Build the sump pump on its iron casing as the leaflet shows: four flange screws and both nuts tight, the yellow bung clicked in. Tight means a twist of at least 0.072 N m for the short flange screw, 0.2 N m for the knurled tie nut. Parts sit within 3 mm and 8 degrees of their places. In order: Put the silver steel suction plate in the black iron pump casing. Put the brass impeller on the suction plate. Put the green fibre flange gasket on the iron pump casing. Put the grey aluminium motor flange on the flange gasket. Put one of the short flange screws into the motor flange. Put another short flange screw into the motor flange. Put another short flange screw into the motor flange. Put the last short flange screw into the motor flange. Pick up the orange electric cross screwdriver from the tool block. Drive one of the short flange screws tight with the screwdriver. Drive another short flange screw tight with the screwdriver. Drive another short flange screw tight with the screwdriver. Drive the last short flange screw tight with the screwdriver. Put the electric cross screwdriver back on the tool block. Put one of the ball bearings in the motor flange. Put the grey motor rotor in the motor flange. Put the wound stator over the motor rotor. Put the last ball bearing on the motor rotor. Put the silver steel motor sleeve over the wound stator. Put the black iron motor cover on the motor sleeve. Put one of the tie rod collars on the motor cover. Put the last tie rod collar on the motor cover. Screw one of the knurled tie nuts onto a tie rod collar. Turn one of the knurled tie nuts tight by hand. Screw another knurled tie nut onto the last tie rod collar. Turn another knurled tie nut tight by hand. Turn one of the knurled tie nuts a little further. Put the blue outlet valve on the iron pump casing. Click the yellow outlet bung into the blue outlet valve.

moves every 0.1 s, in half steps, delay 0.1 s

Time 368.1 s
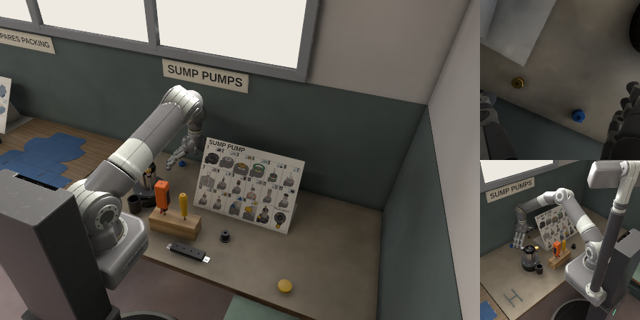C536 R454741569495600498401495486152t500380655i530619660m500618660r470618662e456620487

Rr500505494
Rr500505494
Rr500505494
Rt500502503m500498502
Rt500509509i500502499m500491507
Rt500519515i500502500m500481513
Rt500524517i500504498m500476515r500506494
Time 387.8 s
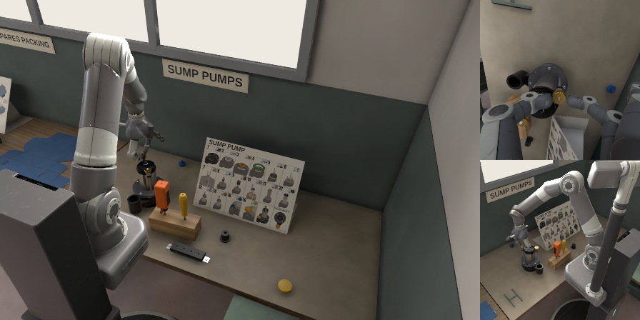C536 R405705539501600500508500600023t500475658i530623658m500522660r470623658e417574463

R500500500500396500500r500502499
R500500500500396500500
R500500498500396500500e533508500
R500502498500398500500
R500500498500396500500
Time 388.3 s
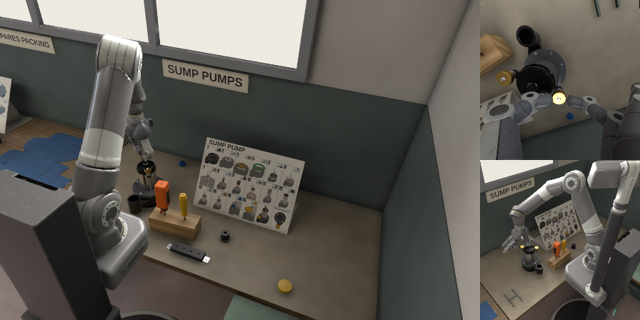C536 R404705538501600500420501559022t500476658i530624657m500522660r470625657e425576463

R498500498500396500500
R500500498500396500500
R502500498500396500500
R500500498500396500500
R500502500500398500500
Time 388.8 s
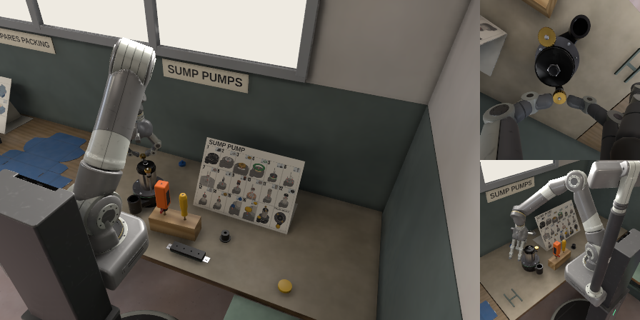C536 R404705538500600501407501462022t500476658i530624657m500522660r470625657e433578463

R500500500500404500500
R500500500500440500500
hold
hold
hold
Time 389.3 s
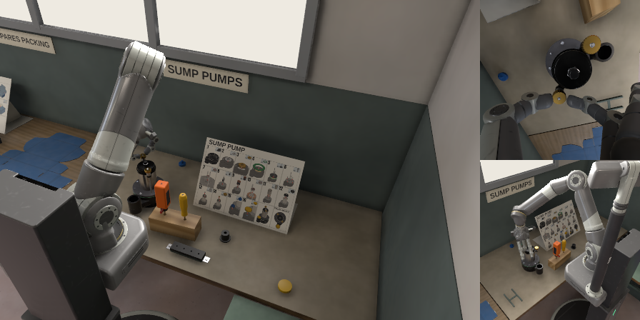C536 R404705538500600501434501425022t500476658i530624657m500522660r470625657e438580463

hold
Rt500504500m500496500
R500500500500510500500t500505500m500495500
R500500500500546500500t500499500
R500500498498584500500t500500499m500499500
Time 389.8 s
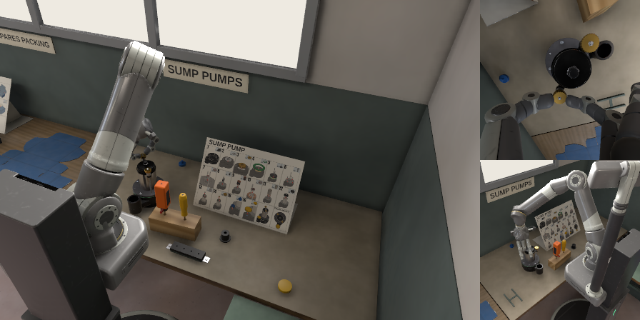C536 R405705538500600501423501436018t500478658i530624657m500520660r470625657e436579463

R498500500498600500500t500501499i500498502m500496498r500498501e475492501
R500502502500604500500t500503499i500493506r500495504
R500502502500604500500t500504499m500496498r500494505
R500502500500604500500i500493506r500497502
R500502500500604500500i500494505
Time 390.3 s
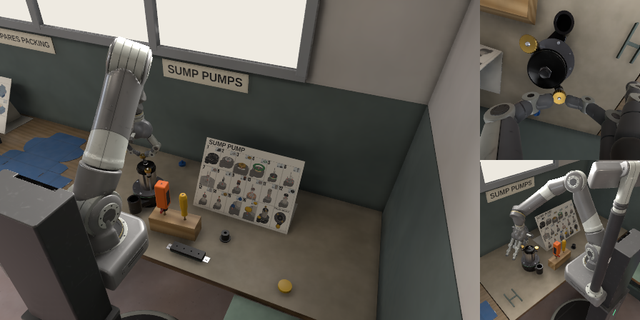C536 R404705538501600500405501530018t500477658i530618663m500519660r470615666e428576463

R500502502500604500500r500501499
R500502502500604500500i500499501
R500502500500604500500
R502502500500604500500
R502502500500604500500
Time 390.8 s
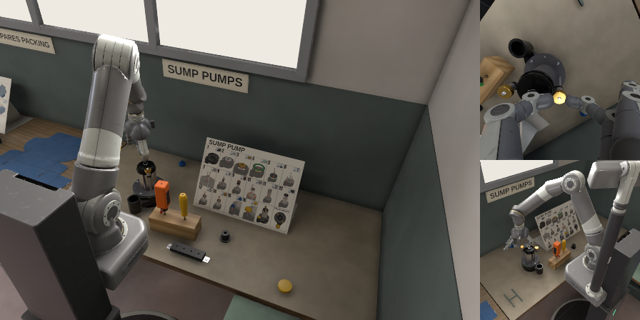C536 R405705538501600499476501597018t500477658i530615666m500519660r470611668e420575463

R502502500500604500500
R502502500500606500500
R502502500500604498500t500504498i500499500m500495498r500502498
R502502500500604498500t500505498i500498501m500494498r500501499
R500502500500604500500i500497502m500493497r500501500
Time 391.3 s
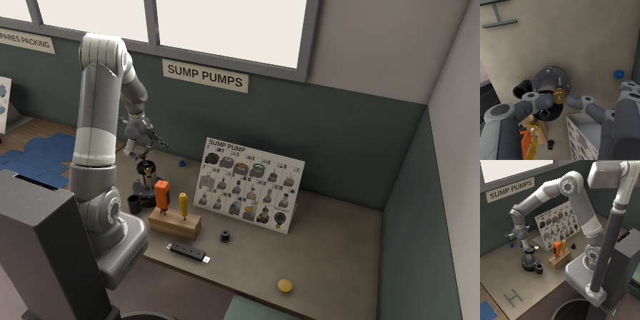C536 R405705538500600499570501572018t500477658i530610669m500519659r470609670e413574463

R502502500500604500500t500505497i500499500r500501499
R500502500500604500500e482498498
R500502498500604498500i500502499r500497502
R500502498500604500500i500503498r500494504
R500502500500596500500
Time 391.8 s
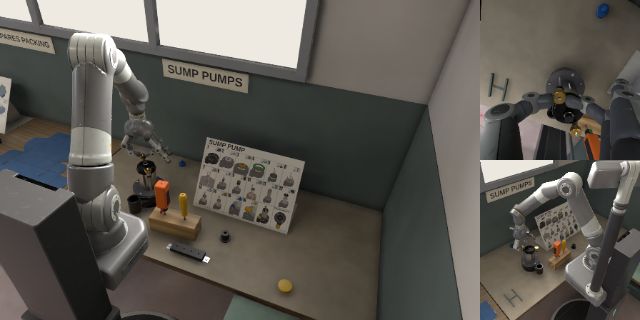C536 R405705538499600499598501478018t500477658i530605672m500519659r470607671e406573462

R500502500500560500500r500497501
hold
Rr500499500
Rr500495502
Rr500494503
R500500500500500500500r500494503
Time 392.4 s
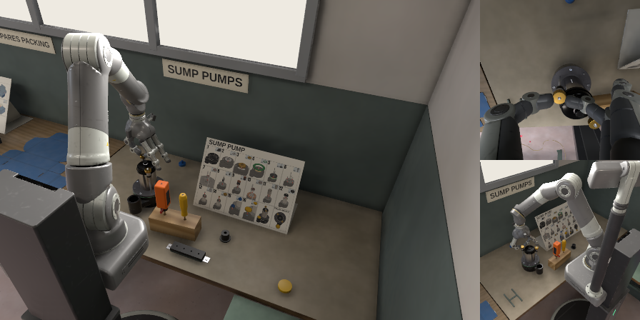C536 R405705538499600500588501453018t500477658i530604673m500519659r470601674e404573462

Rr500495502
hold
hold
R500500500500498500500t500505498i500503498m500494498
R502502500500490500500t500502499i500501499m500497499
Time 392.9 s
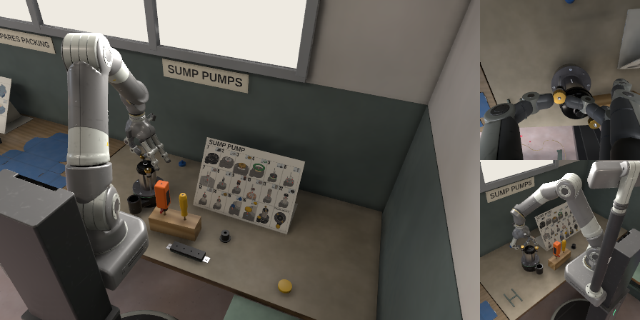C536 R405705538499600500589501453018t500477658i530604673m500519659r470594676e404573462

R502502500500454500500t500499500i500501500m500501500r500501500
R502502502500416500500t500498500m500502500
R502502502500400500500i500502499
R500500500500396500500
R498500500500394500500i500501500m500501500r500501499
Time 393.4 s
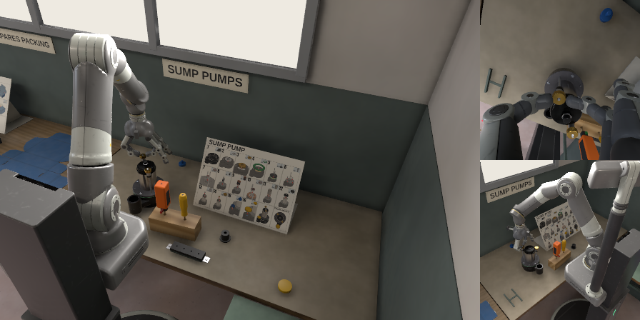C536 R405705538500600499597501526022t500476658i530605672m500521660r470596676e409574463

R500500500500394500500i500502499r500503498
R500500502500396500500i500509493r500516491
R498498502500396500500i500507495r500520488
R498498500500396500500i500510492r500517490
R500500498500396500500i500511492m500501500r500511492
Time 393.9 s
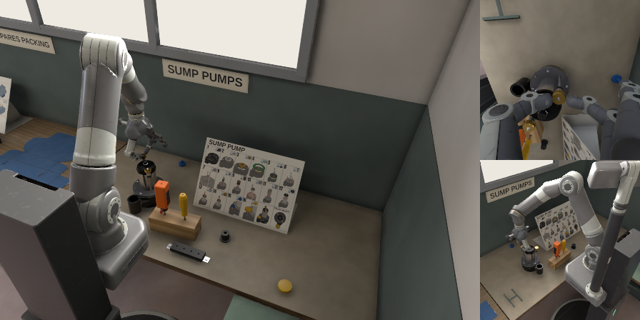C536 R405705539501600499528500596023t500475658i530613667m500521660r470615665e416574463

R500500498500398500500i500510492r500508494
R498500500500396500500i500507494r500506495
R498500500498396500500i500504496r500504496
R500502500498396500500e534508503
R500502500500396502500t500501500r500502498
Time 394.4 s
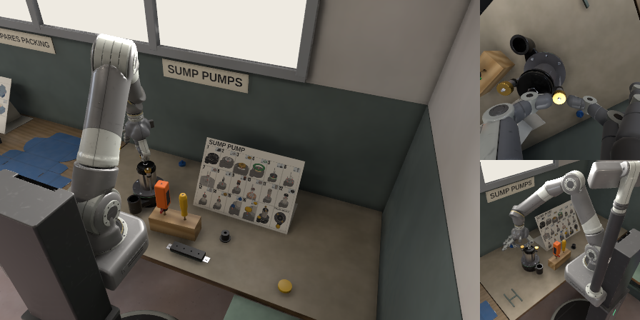C536 R404705538501600500433501574023t500475658i530624658m500522660r470621661e423575463

R502500498500396502500r500503497
R500500498500396500500r500503497
R498502498500396500500r500503497
R500500498500396500500r500503497
R500500498500396500500r500503497
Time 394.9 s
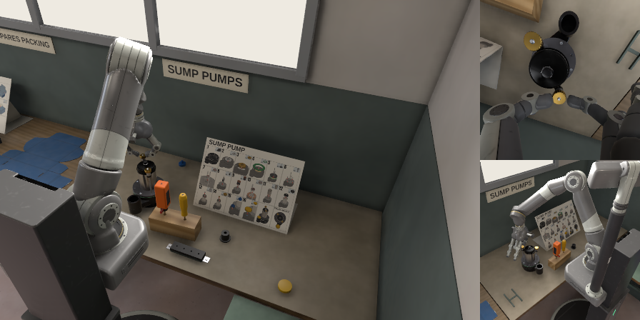C536 R404705538501600501402501482023t500476658i530624657m500522660r470619662e431577463

R500500498500396500500r500506495
R500500500500404500500r500507494
R502500500500442500500r500507493
R502500500500482500500r500503497
Rr500502498
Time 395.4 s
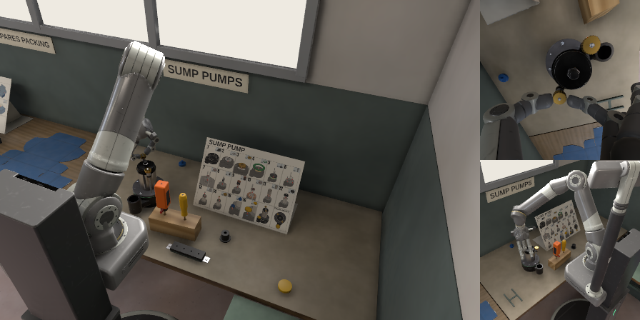C536 R405705538500600501435501424023t500476658i530624657m500522660r470622659e437580463

Rr500503497
R500500500t500504500m500496500r500503497
Rt500505500
R500500500500510500500t500499500m500496500
R498500500500546500500t500500499m500499499
R498502500500584500500t500502499i500497503m500496498r500502498
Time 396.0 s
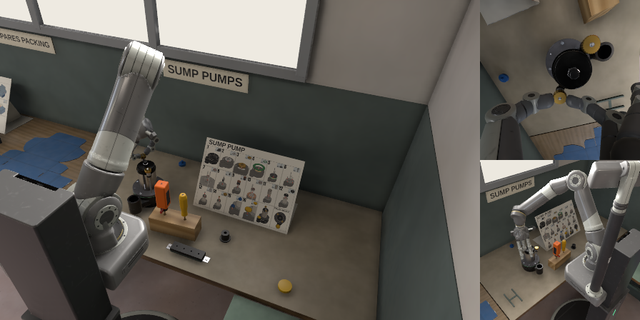C536 R405705538500600501428501431019t500477658i530624657m500520660r470621660e436579463

R500502500500600500500t500503499i500495504m500496498r500499501
R500500500500604500500i500493506r500497502
R500500500500604500500t500503499i500492506r500497502
R500500502500604500500i500493505m500496499
R500500502500604500500i500493505r500494504
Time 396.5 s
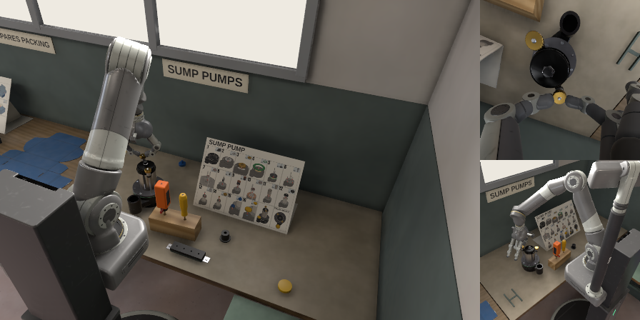C536 R404705538501600500402501521018t500478658i530616664m500519659r470617664e427576463

R500502502500604500500i500494504r500493505e479496502
R500502502500604500500
R500502500500604500500i500497502r500495503
R500502500500604500500
R500502500500604500500t500504498i500498502m500495498r500497501
